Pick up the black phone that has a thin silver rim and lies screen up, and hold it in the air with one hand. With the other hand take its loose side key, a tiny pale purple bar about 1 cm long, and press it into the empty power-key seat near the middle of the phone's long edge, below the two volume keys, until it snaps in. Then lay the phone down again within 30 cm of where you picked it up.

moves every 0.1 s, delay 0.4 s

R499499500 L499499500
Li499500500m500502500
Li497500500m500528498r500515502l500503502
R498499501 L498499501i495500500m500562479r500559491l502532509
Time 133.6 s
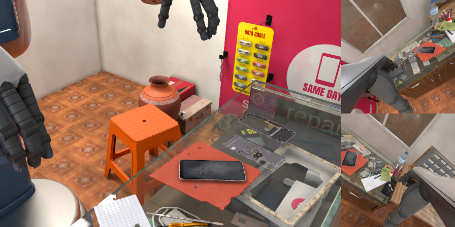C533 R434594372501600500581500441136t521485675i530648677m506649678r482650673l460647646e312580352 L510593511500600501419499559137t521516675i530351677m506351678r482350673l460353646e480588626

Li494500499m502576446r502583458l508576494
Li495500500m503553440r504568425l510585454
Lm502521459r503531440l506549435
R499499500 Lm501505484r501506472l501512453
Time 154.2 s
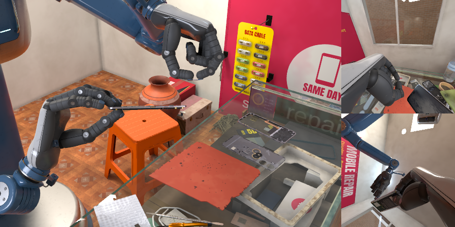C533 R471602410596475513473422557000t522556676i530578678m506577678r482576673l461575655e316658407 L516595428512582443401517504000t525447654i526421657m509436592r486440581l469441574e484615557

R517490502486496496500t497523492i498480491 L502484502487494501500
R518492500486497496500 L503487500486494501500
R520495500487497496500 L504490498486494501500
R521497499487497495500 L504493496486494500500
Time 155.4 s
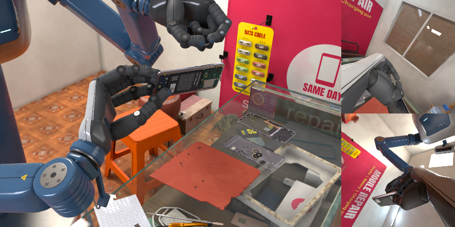C533 R496594413586472543450478584001t521554677i530576677m506576678r482576673l461575655e354630388 L522575426529537412404505471000t524447655i526422656m509436592r486440581l469441574e473630554

R505500500496500499500 L500502496495498500500
hold
Ri498483493r501496499
hold
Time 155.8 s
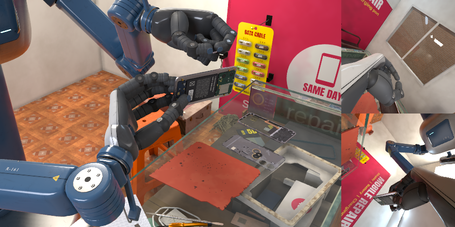C533 R505598412581472551445495584001t521554677i530576677m506576678r482576673l461575655e368619389 L525577421534523409406499465000t524447655i526422656m509436592r486440581l469441574e465638549

L499499501t501495498i500503500
L499502502498499500500
L499504503496498500500e495505501
L499507504495497501500e491508501
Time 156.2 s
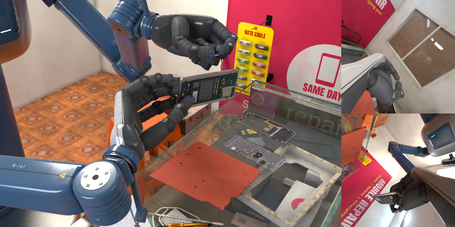C533 R507598412580473554445501583001t521554677i530576677m506576678r482577674l461575655e370617389 L526578420536517408407496463000t524447655i526422656m509436592r486440581l469441574e463640548

L499510505493496502500e486512500
L498512505492496502500
L498511505492496501500
L498511505493496501500
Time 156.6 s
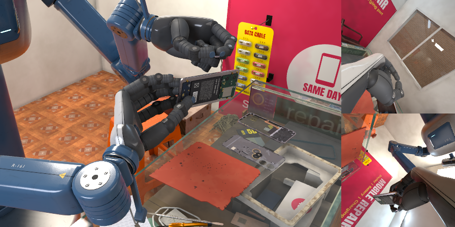C533 R508598412580474553445500583001t521554677i530576677m506576678r482576674l461575655e370617389 L526579420537515408408495461000t524446655i526421658m509436592r486440581l469441574e462641548

L498511504494497501500
L498509502496498501500
L498507501
hold
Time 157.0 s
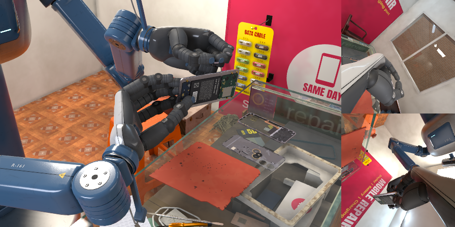C533 R507598412580474553445500583001t521554677i530576677m506576678r482576674l461575655e370617389 L526583422542507409410489458000t525446655i526421658m509436592r486440581l469441574e455647549

hold
Lt501497498i501504497
Rt499525491r500496498
L499499500
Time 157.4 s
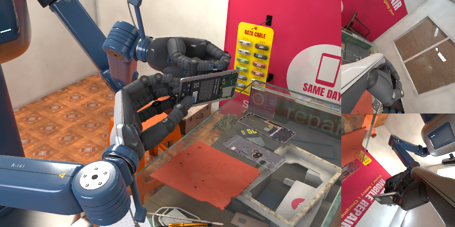C533 R507598412580474553445500583001t521554677i530576677m506576678r482576674l461575655e370617389 L526588423545501411412485456000t525446655i526421658m509436592r486440581l469441574e450651549

hold
hold
hold
L499499501501498498500
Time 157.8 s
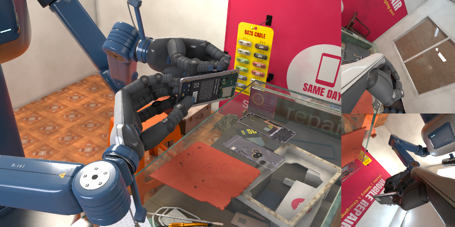C533 R507598412580474553445500583001t521554677i530576677m506576678r482576673l461575655e370617389 L526588423545501411412485456000t525447655i526421657m509436592r486440581l469441574e449651549

L498499500501495497500
L497499499501494496500e496500490
L497499498500494496500
hold
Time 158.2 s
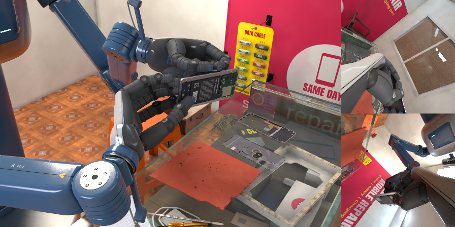C533 R507598412580474553445500583001t521554677i530576677m506576678r482575673l461575655e370617389 L526588423545501411412485455000t525447655i526421656m509436592r486440581l469441574e449651549

hold
L499499502
R499498502
Rt500526490i499484493m500493497
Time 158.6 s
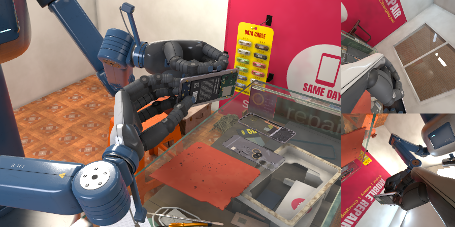C533 R507598412580474553445500583001t521554677i530576677m506576678r482575673l461575655e370617389 L525588422552500415415491448000t525447655i526421656m509436592r486440581l469441574e448652546

hold
hold
hold
L499499501500499500500
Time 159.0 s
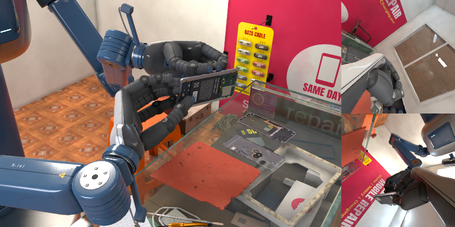C533 R507598412580474553445500583001t521554677i530576677m506576678r482575673l461575655e370617389 L525588422552499415415490448000t525447655i526421656m509436592r486440581l469441574e447652545

L499500501
L499500500499499499500
hold
L499499501
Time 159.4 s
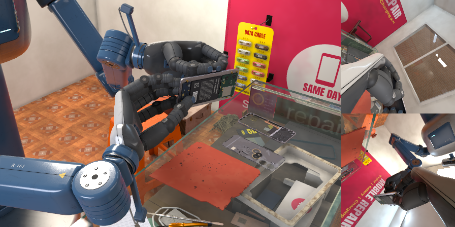C533 R507598412580474553445500583001t521554677i530576677m506576678r482575673l461575655e370617389 L525588422552499415415490448000t525447655i526421656m509436592r486440581l469441574e447652545

hold
hold
hold
L499499501500499501500
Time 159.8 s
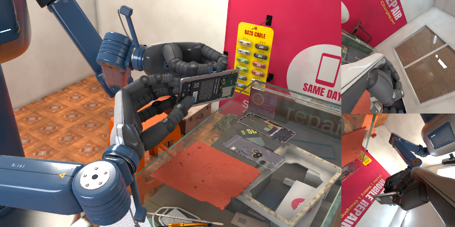C533 R507598412580474553445500583001t521554677i530576677m506576678r482575673l461575655e370617389 L526589422553499416416491447000t525447655i526421656m509436592r486440581l469441574e446652545

L498499501
L498498501500498501500
L498499501499498501500
hold
L499499501
hold
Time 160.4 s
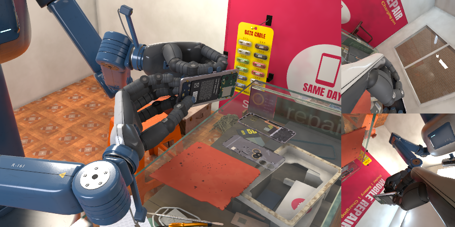C533 R507598412580474553445500583001t521554677i530576677m506576678r482575673l461575655e370617389 L525589422554499416416490446000t525447655i526421656m509436592r486440581l469441574e446652544

hold
L499499501501500499500
L499499501502500497500
L499498501502500496500e507497505
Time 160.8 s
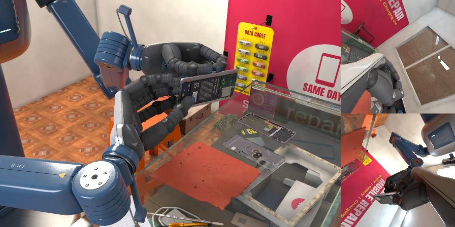C533 R507598412580474553445500583001t521554677i530576677m506576678r482575673l461575655e370617389 L525589422556499417417489445000t525447655i526421656m509436592r486440581l469441574e445653543

L500499502502500497500
hold
hold
hold
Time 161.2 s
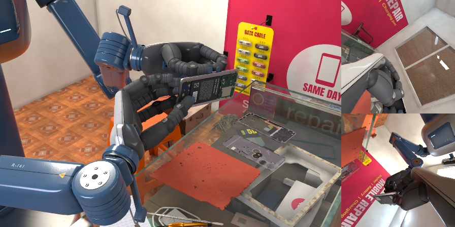C533 R507598412580474553445500583001t521554677i530576677m506576678r482575673l461575655e370617389 L525589422556499417417491445000t525447655i526421656m509436592r486440581l469441574e445653543

hold
L499499501499501501500
hold
L499499501499500501500
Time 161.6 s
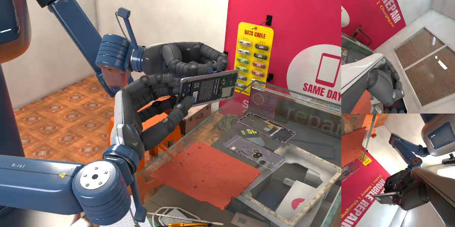C533 R508598412580474553445500583001t521554677i530576677m506576678r482575673l461575655e370617389 L526589423556499417417494444000t526447655i526421656m509436592r486440581l469441574e447652545

L498500501499500501500
L498501501499501501500
L499500501t498497499i500503499
Lm500501501r500500501
Lt498498499i500502499m500501502r500500502l501501501
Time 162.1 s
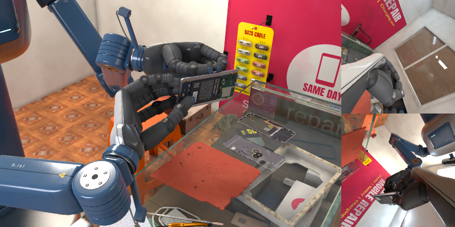C533 R507598412580474553445500583001t521554677i530576677m506576678r482575673l461575655e370617389 L526589422555499416417493445000t526447655i526421656m509436592r486440581l469441574e446652545

Lm500501503r500500503l501501502
L499499501500500501500t499498499
L499499501499499502500t499497498i501504498r500500501
L498498501498498503500t499497499
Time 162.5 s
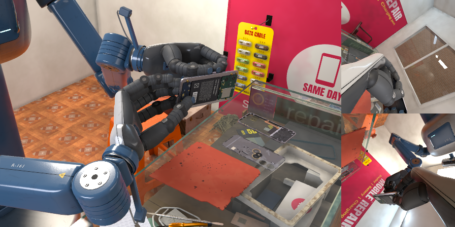C533 R507598412580474553445500583001t522554677i530576677m506576678r482575673l461575655e370617389 L525589422554499416416491446000t525447655i526421657m509436592r486440581l469441574e446652545

L498498501497497504500t499498499i500503499
L499498500498497504500i500503499m500500501
L499499500r500501501l500501501
Lm500500502
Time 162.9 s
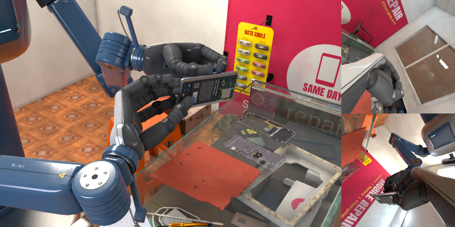C533 R507598412580474553445500583001t521554677i530576677m506576678r482575673l461575655e370617389 L526589423555499416417489446000t525447655i526421657m509438594r486441584l470442576e446652544

L499500502499500500500
hold
L499499501
hold
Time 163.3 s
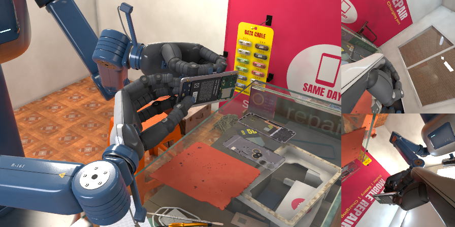C533 R507598412580474553445500583001t521554677i530576677m506576678r482575673l461575655e370617389 L526589422558500418419484443000t524447655i526421657m510438595r486441585l470443577e444653540

hold
L495491508
L492485514502501500500e509496506
L493492514507503500500e522491517
